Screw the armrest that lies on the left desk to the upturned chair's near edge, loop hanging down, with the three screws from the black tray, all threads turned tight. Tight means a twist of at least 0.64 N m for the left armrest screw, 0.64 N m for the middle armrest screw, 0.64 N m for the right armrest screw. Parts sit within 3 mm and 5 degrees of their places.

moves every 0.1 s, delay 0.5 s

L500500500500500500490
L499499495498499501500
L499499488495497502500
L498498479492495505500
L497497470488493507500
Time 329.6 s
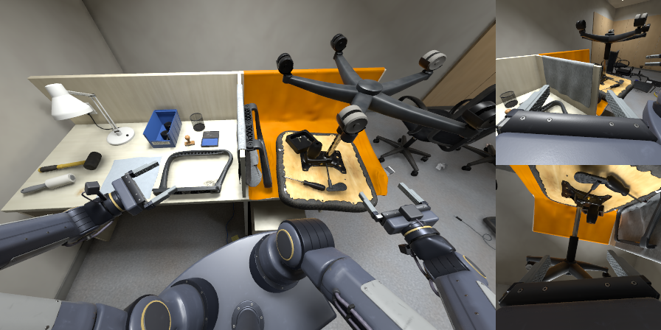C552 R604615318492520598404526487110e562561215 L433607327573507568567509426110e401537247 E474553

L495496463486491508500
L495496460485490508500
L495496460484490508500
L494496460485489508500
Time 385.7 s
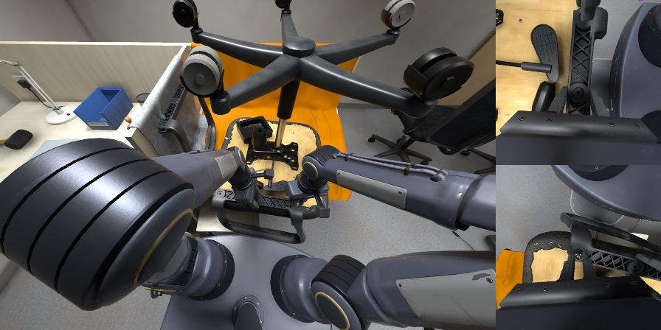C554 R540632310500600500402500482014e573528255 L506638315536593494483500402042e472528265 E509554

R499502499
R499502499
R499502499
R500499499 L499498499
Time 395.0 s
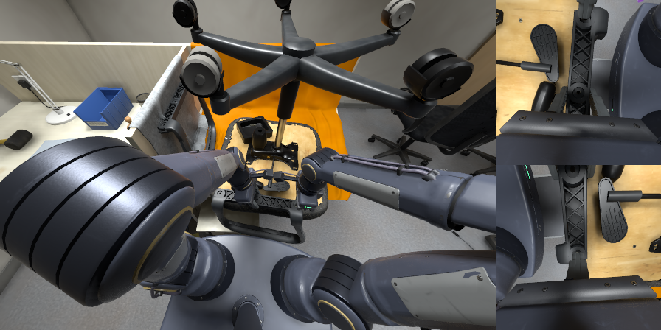C554 R540633310500600501533499594000e570528255 L506638315536593494483500401042e472528265 E509554

R498502500500556501500
R498502500500557500500
R498502500501555500500
R498502500501556501500e492499498
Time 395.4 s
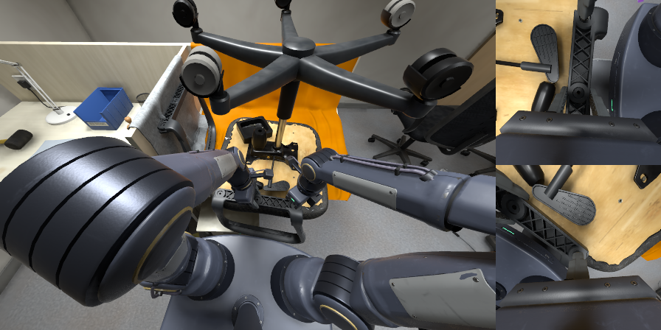C554 R540633309501600500592499539000e568527254 L506638315536593494483500401042e472528265 E509554

R499502500501556501500
R499502500500553500500
R499502500500533500500
hold
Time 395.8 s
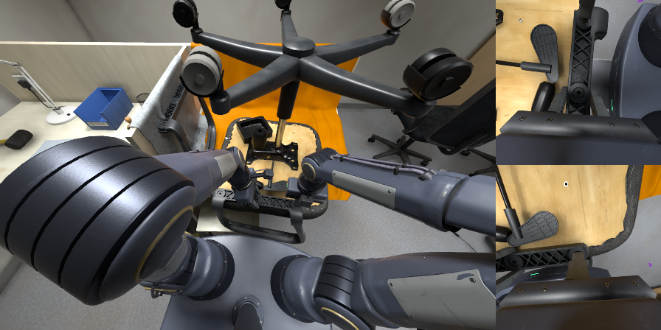C554 R540633309501600500591499459000e567527254 L506638315536593494483500401042e472528266 E509554

R499502501501503501500
hold
hold
R499500500
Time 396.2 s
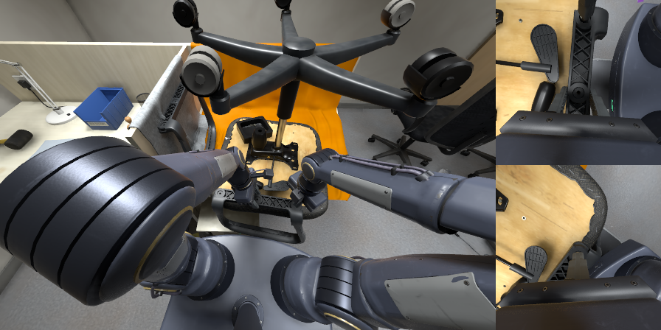C554 R540633309500600500539500408000e564526253 L506638315536593494483500401042e472528266 E509554

R499497500500497500500 L499500500
R499497500500477500500
R499499500500457500500
R500500500500448500500
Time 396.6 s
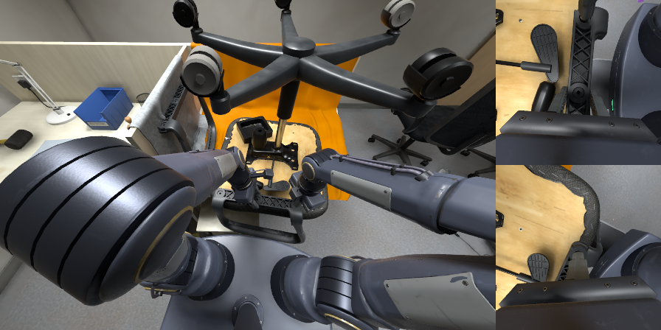C554 R540633309500600500534500406000e564526253 L506638315536593494483500401042e472528266 E509554

R500499500501446500500
R499499499501446500500
R499500499500446499500
R500500500500446499500
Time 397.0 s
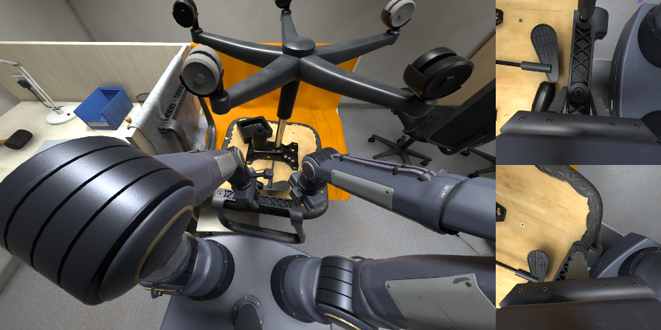C554 R540633309500600500556500417000e566526253 L506638315536593494483500402042e472528266 E509554

R500499500500445500500
R499499499500446500500
R499500499500446500500
R500500499500446500500
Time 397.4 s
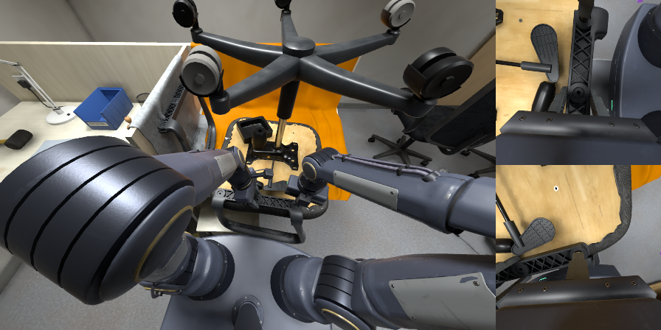C554 R540633309500600501599500483000e568527254 L506638315536593494483500401042e472528266 E509554

R500499500500445499500
R499499500500445499500
R499500499500446500500e499500500
R500500499500447500500
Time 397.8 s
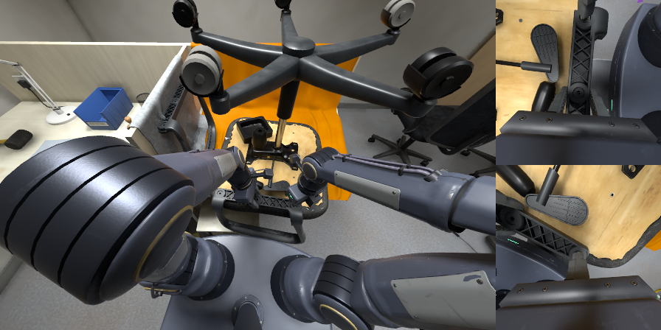C554 R540633309500600500579500561000e570527254 L506638315536593494483500401042e472528266 E509554

R499500499500445500500
R499499500500445500500
R500499500500446500500
R500500500501446500500
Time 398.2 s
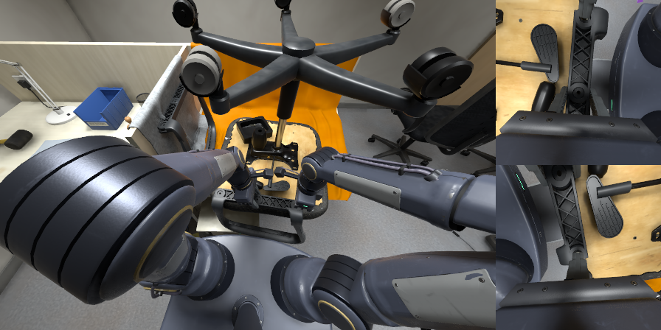C554 R540632309500600500509500600000e570528254 L506638315536593494483500401042e472528266 E509554

R499500500501445500500
R499499499500446500500
R500500499500448500500
R500502500500469500500
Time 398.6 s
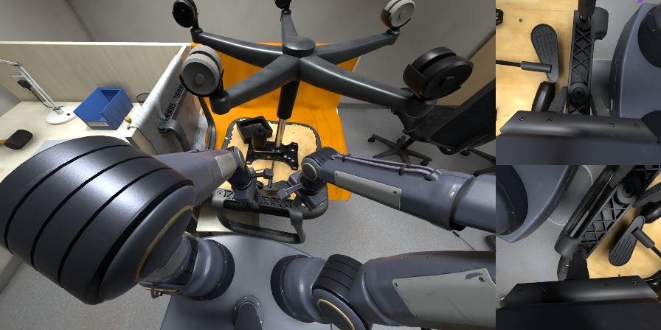C554 R540632309500600500434500575000e571528255 L506638315536593494483500401042e472528266 E509554

R499504500500493500500
R499503499500521500500
R499502499500543500500
R499502499500553500500e494498500
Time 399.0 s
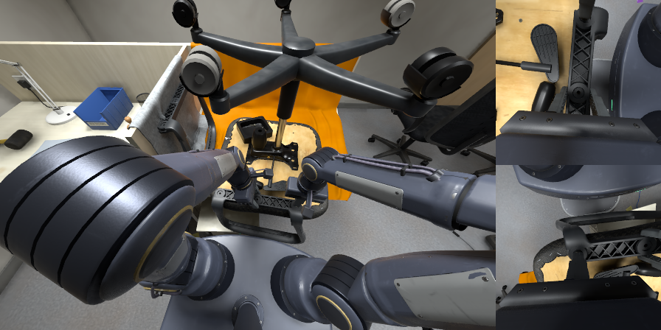C554 R540633309500600500400500502000e572528255 L506638315536593494483500401042e472528266 E509554

R499502499500556500500
R499502499500556500500
R499502499500556500500
R499502499500555500500
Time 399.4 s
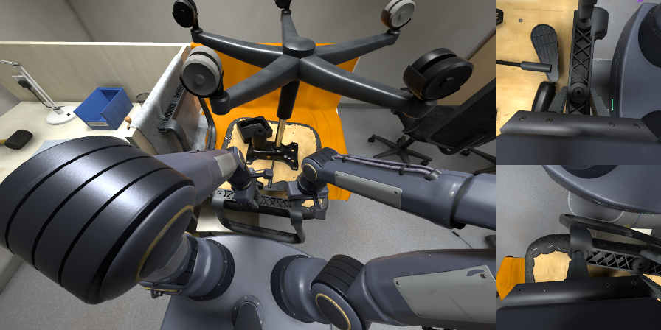C554 R540633310500600500400500506000e572528255 L506638315536593494483500402042e472528266 E509554

R499502500500556501500
R499502500500556501500
R499502500500557500500
R498502500500555500500
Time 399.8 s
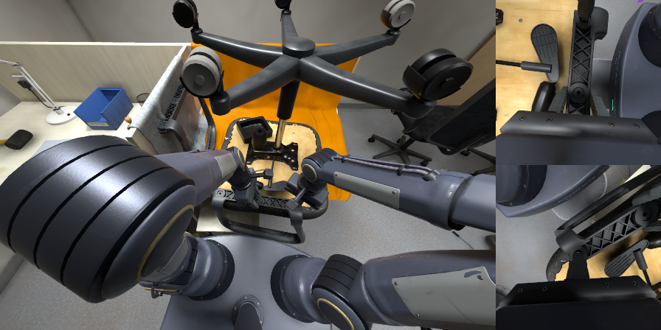C554 R540634309500600500436500577000e570528255 L506638315536593494483500402042e472528266 E509554

R498502500500555500500e492499499
R499502500500556501500
R499502500501557501500
R499502500500557500500
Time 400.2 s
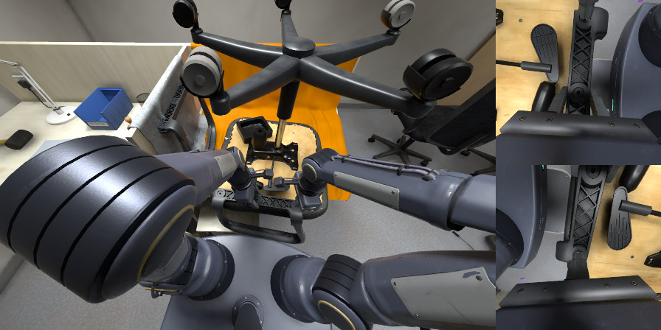C554 R540634309500600500514500599000e570527255 L506638315536593494483500402042e472528266 E509554

R499502500500556500500
R499502500500556500500
R499502500501556500500e491498500
R499502500500556500500
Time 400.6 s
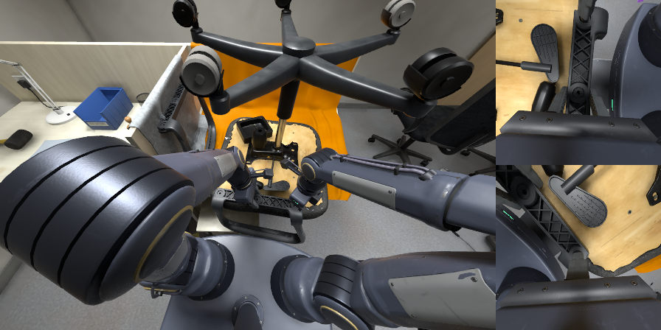C554 R540633309500600500582500558000e568527254 L506638315536593494483500401042e472528266 E509554

R499503500500556501500
R499503500501555501500
R499502500501552500500
R499502500500534500500
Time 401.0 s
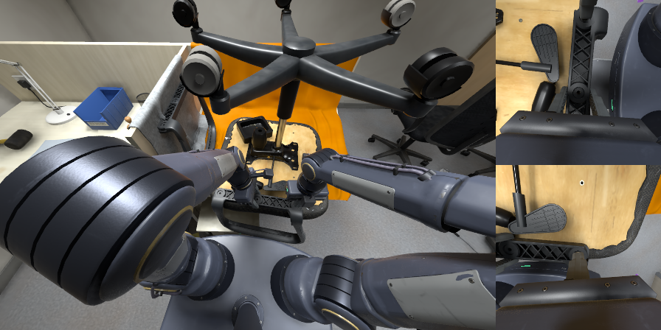C554 R540633309500600500598500479000e566526254 L506638315536593494483500402042e472528266 E509554

hold
hold
hold
R499500500
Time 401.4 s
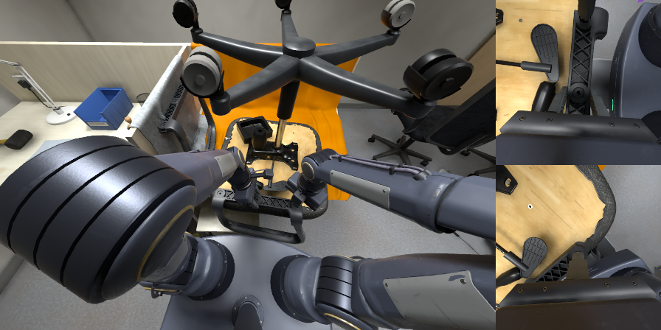C554 R540634309500600500553500415000e563526253 L506638315536593494483500402042e472528266 E509554

R500497500500497500500
R500497500500478500500 L500500499
R499499499500458500500e504501499
R499500499501447500500
R499499499500446500500
